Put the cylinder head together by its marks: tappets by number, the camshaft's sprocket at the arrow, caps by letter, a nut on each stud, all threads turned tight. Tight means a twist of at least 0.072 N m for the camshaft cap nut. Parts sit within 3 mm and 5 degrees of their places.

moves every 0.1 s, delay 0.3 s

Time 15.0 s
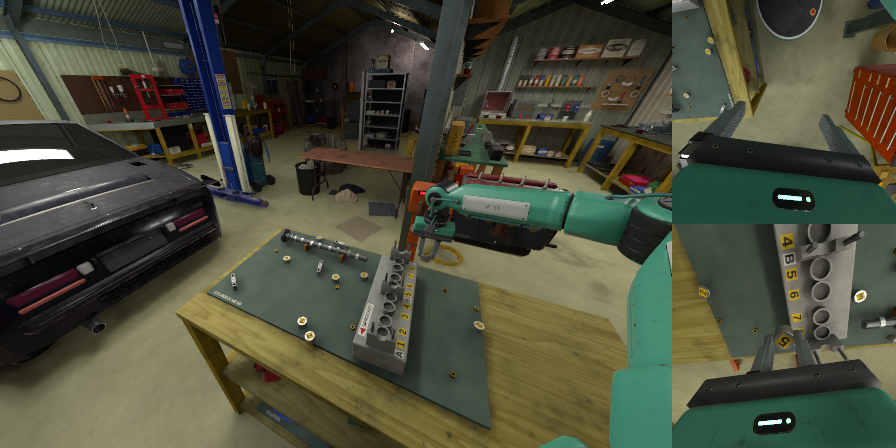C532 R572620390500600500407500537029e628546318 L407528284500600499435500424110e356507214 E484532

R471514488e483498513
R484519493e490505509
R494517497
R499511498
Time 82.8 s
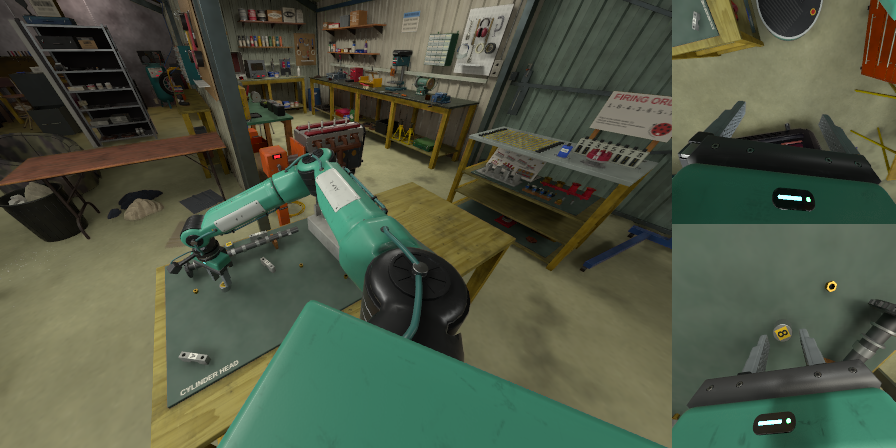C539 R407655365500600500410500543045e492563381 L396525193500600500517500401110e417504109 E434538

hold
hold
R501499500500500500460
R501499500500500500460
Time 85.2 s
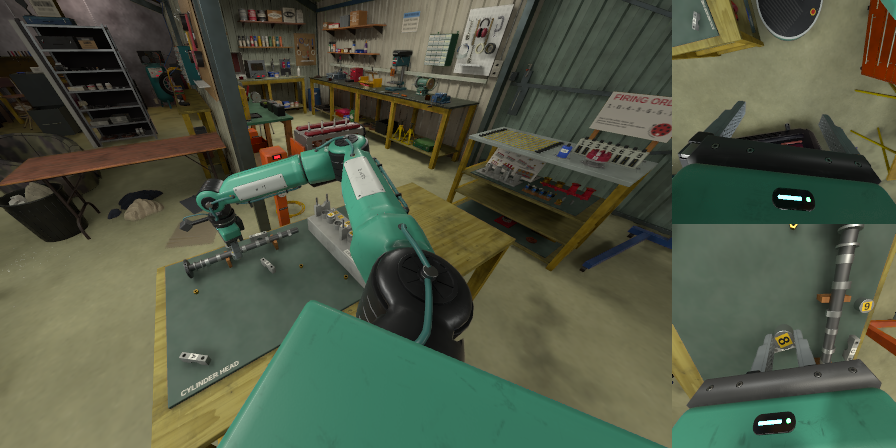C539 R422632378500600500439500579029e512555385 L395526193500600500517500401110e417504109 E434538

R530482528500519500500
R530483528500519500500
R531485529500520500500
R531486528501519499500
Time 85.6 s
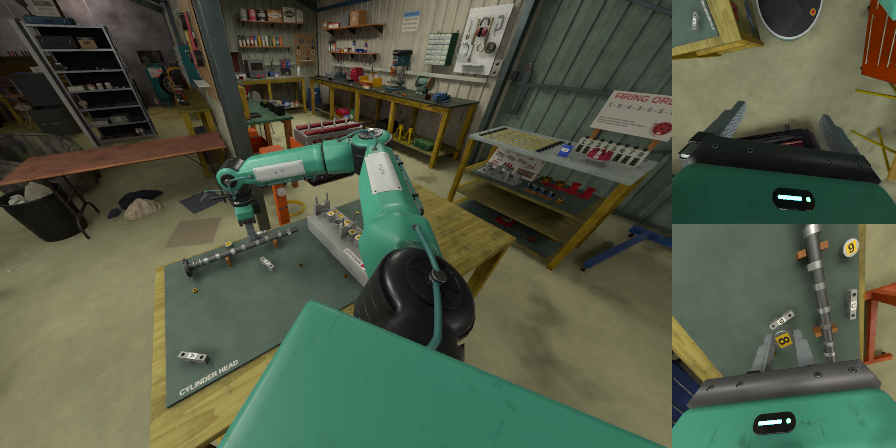C539 R433622390500600500464500593029e525552385 L395524193501600500517500401110e417504109 E434538

R532487529501520499500
R532488529500520500500
R532489529500519500500e521501496
R531490529500519500500
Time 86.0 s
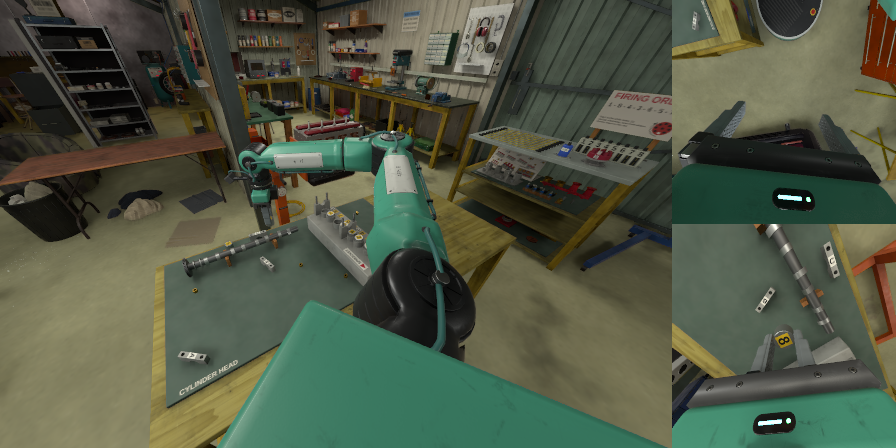C539 R446616402500600500491500600029e537553384 L395524193500600500517500401110e417503109 E434538

R532492529500520500500
R531494529501519500500
R531494529501519500500
R530495528500519500500
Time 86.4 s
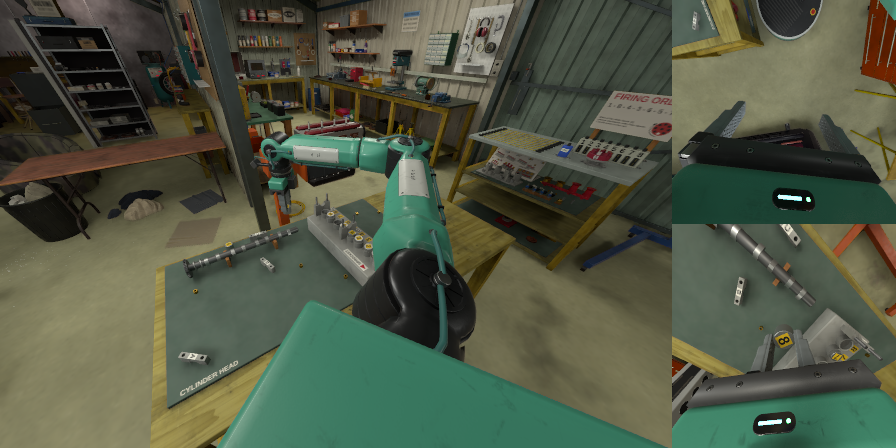C539 R459613415500600500519500598029e546556382 L395525193500600500517500401110e417504109 E434538

R530497527500520500500
R530499526501520499500
R528501525501519499500
R527504525500519500500
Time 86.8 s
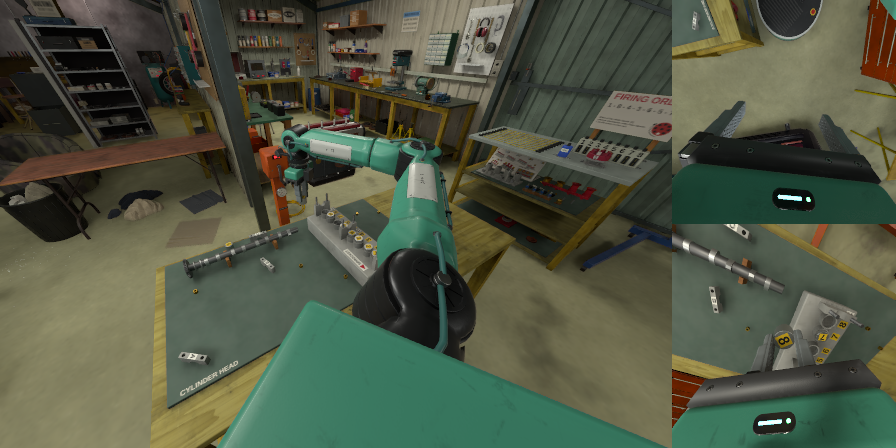C539 R471611427500600500546500589029e553558381 L395525193500600500517500401110e417504109 E434538

R525509523500519500500
R523514520501518500500
R517520514501513500500
R510523508500507500500
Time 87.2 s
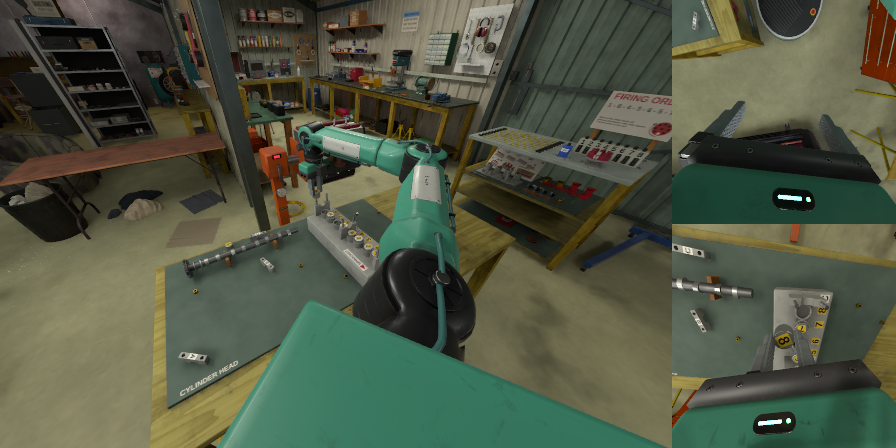C539 R483612439500600500569500572029e555559380 L395525193500600500517500401110e416504109 E434538

R504518503
R501511500
R500504498501500500500
R501501498
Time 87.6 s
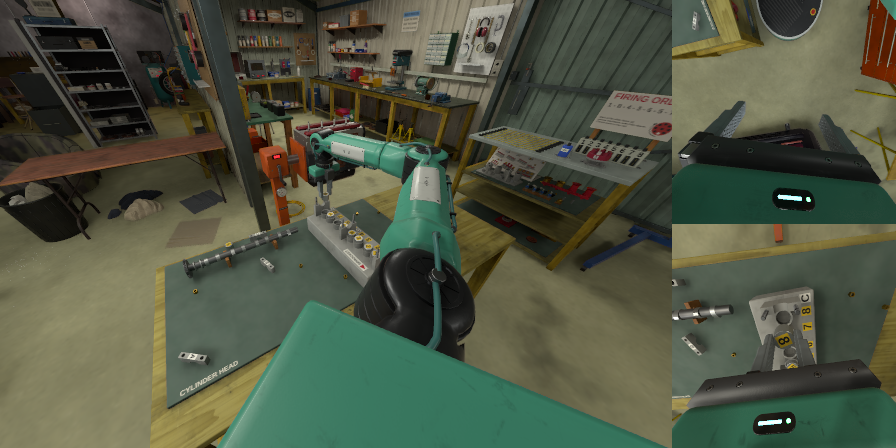C539 R490620445500600500582500557029e556560380 L395525193500600500517500401110e416504109 E434538

R501500498
hold
hold
hold
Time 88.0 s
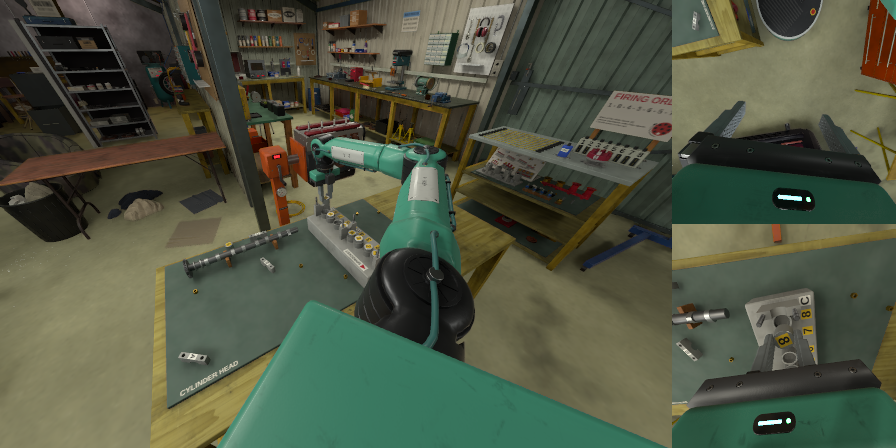C539 R491624446500600500582499557029e556560380 L395525193500600500517500401110e417504109 E434538

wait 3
R500497498
hold
R500497498
hold
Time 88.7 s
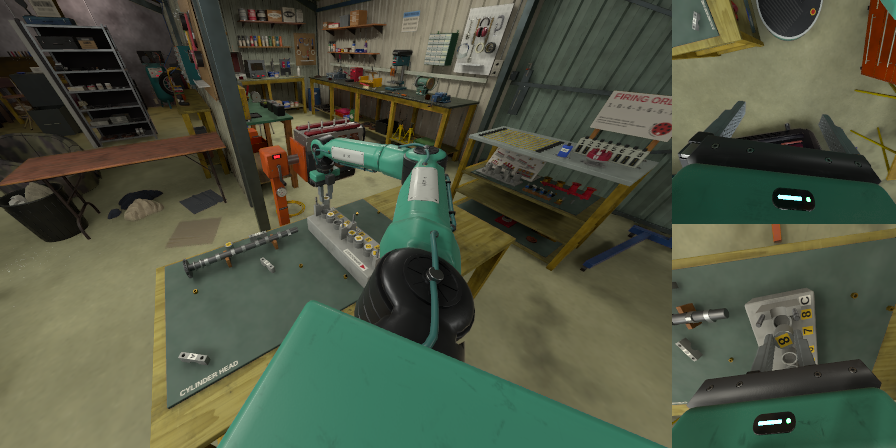C539 R491624446500600500582499557029e556560380 L395525193500600500517500401110e416504109 E434538

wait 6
R501500498
R501502498
R500503499
R500503499
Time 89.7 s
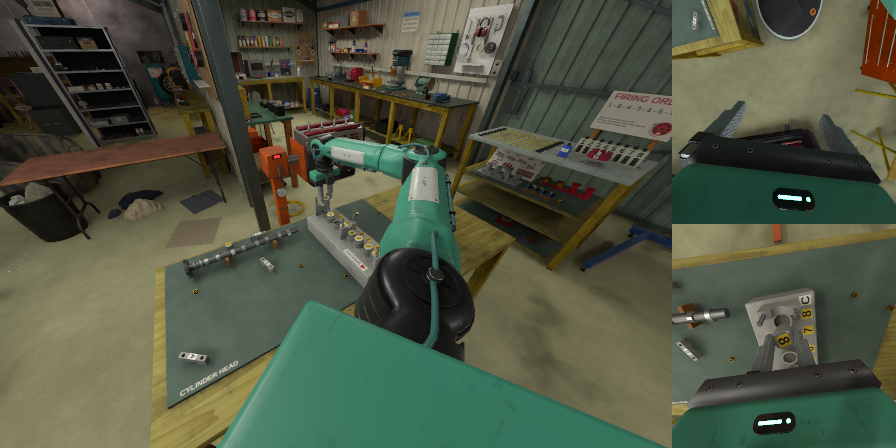C539 R490624445500600500582499557029e556560380 L395525193500600500517500401110e416504109 E434538

R500503498
R500504498
R500504499
R500504499
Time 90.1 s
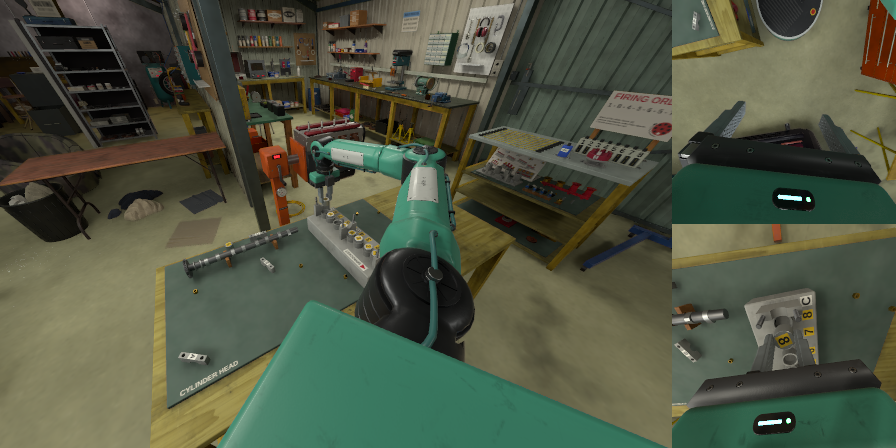C539 R490626445500600500582499557029e556560380 L395525193500600500517500401110e416504109 E434538

R501503498
R501503498
R501503499
R500504499
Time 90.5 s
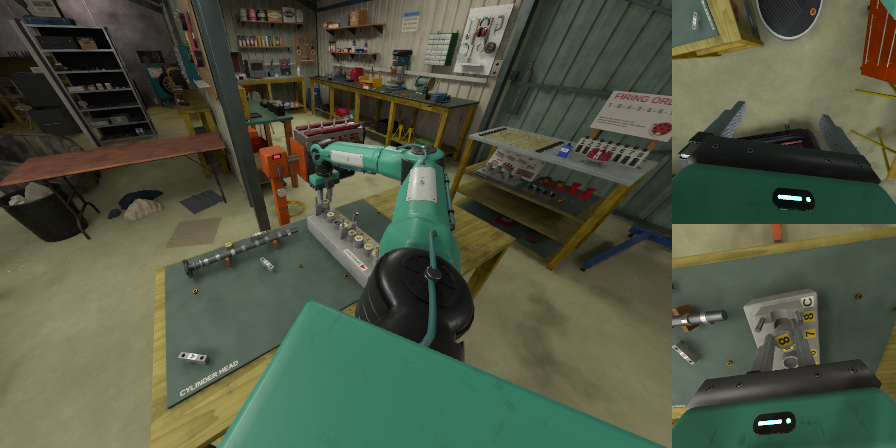C539 R490628445500600500582499557029e555560380 L395525193500600500517500401110e416504109 E434538

R500504499
R500504498
R500503498
R500503498
